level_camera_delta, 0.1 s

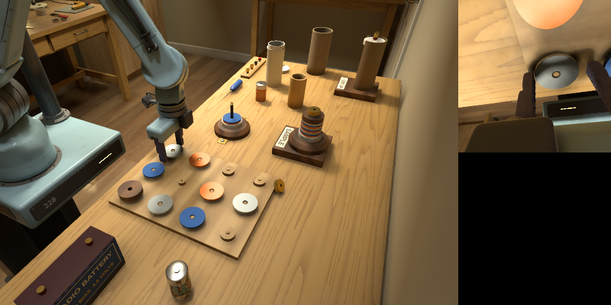R -135 442 588, 1 100 1, -44 1 -90, 59. Camera 473, -1 63 78, 100 2 0

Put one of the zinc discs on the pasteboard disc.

R500500500499500500485
